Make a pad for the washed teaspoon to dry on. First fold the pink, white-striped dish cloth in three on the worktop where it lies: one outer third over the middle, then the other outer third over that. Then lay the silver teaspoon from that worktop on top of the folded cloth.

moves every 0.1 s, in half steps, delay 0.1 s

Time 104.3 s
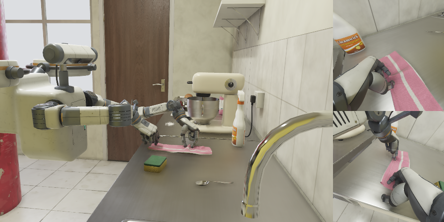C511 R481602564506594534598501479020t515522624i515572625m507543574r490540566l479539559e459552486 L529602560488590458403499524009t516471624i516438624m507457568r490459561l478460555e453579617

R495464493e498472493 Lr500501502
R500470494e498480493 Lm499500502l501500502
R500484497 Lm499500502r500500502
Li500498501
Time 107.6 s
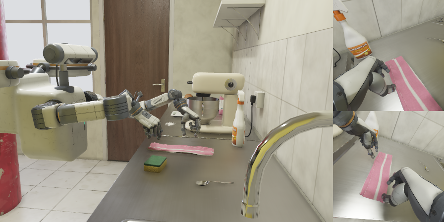C511 R489589543513596525590499457018t515524624i515570625m507543575r490540566l479539560e457542473 L530588566488590458403498525025t515481624i515426625m506457574r490460566l479461560e455571617

R544478408490532499500 L509476532
R544482405490532499500 L509478532501498499500
R544486405489532501500 L507480531
R545494404490532502500 L507486528
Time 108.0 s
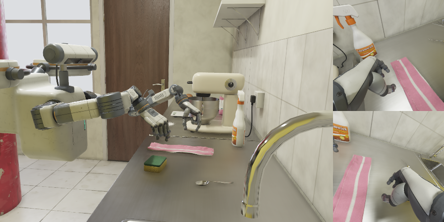C511 R499584523517597514578495437018t515524624i515570625m507543575r490540566l479539560e454539465 L532583573489590458403499524025t515481624i515426625m506457574r490460566l479461560e456568618

R547498405492530503500 L506492524
R546504407493528505500 L505494518
R546508407496526504500 L505498518
R547514405496526504500 L504500517
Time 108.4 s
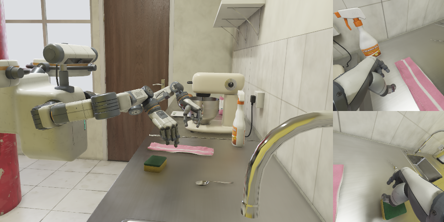C511 R509584501516599505562494422018t515524624i515570625m507543575r490540566l479539560e452540458 L533581578489590458403499524025t515481624i515426625m506457574r490460566l479461560e456567618

R547518405496526504500 L504502517
R546520407495526506500 L505502518
R544522408495526506500 L504502517
R540520415496524504500 L504502514
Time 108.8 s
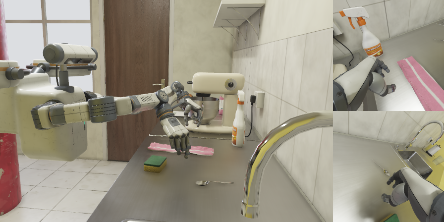C511 R519588481512599500546494412018t515524624i515570625m507543575r490540566l479539560e451542456 L534581582489590458403499524025t515481624i515426625m506457574r490460566l479461560e456567619

R535516427497520503500 L504502514
R527512449497514503500 L503500508
R517508469497510500500 L502500504
R508504485
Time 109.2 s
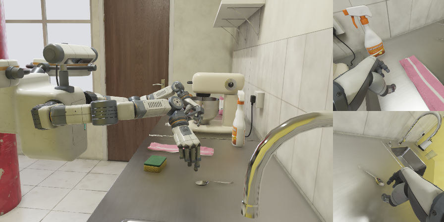C511 R525592466509600496534494406018t515524624i515570625m507543575r490540566l479539560e453545458 L535582584489590458403499524025t515481624i515426625m506457574r490460566l479461560e456566619

hold
hold
R513508498
R525518493
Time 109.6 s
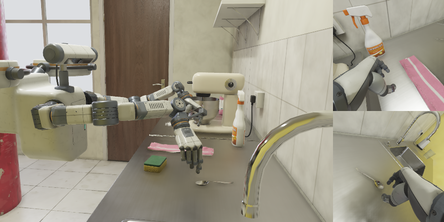C511 R526592465509599496533493406018t515524624i515570625m507543575r490540566l479539560e453545459 L535582584489590458403499524025t515481624i515426625m506457574r490460566l479461560e456566619

R531526493
R531528493
R521530495500500500500
R510528498
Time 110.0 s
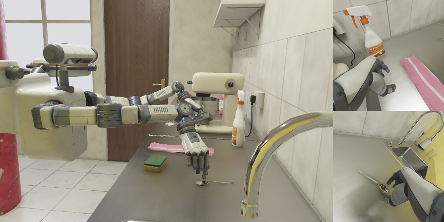C511 R532598463509600496533493406018t515524624i515570625m507543575r490540566l479539560e456549465 L535582584489590458403499524025t515481624i515426625m506457574r490460566l479461560e456566619

R503526500
R500522500
R500514500
hold
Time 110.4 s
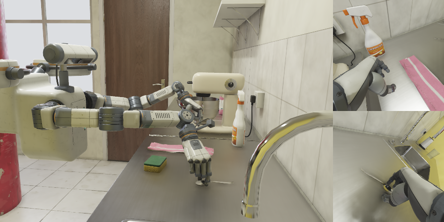C511 R533603463509599496533493406018t515523624i515570625m507543575r490540566l479539560e456551465 L535582584489590458403499524025t515481624i515426625m506457574r490460566l479461560e456566619

hold
hold
hold
R503502497t500504499i500496499m500500499l500500499
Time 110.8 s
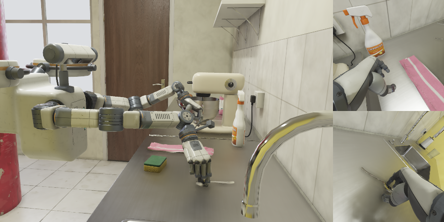C511 R533603463509599496533493406018t515524624i515570625m507543575r490540566l479539560e456551465 L534582584489590458403499524025t515481624i515426625m506457574r490460566l479461560e456566619

R502502494t501510498i501490498m500500497r500501498l500500498
R502502494t501518495i502483495r500500497l501500497
R501500493t501514496i502487496m500500497r500500497
R501500493t501510497i501491497m500500497r500500497l501501497
